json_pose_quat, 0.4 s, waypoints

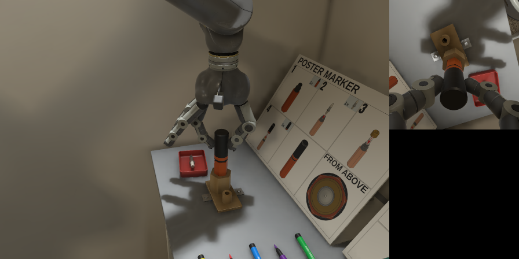R 706 51 147, 0 0 -100, -85 53 0, 25, tips 0 -25 175, 30 114 165, 0 23 177, -30 114 166. Camera 453 -491 519, 29 82 -50, 94 -34 -2
{"arm": {"position": [0.706, 0.051, 0.147], "rotation": [0.002, -0.483, 0.875, 0.000], "gripper": 0.025, "thumb": [0.000, -0.025, 0.175], "index": [0.030, 0.114, 0.165], "middle": [0.000, 0.023, 0.177], "ring": [-0.030, 0.114, 0.166]}}

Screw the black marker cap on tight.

{"arm": {"position": [0.707, 0.052, 0.147], "rotation": [0.001, -0.068, 0.998, 0.000], "gripper": 0.010, "thumb": [0.000, -0.004, 0.167], "index": [0.030, 0.102, 0.174], "middle": [0.000, -0.008, 0.163], "ring": [-0.030, 0.100, 0.174]}}
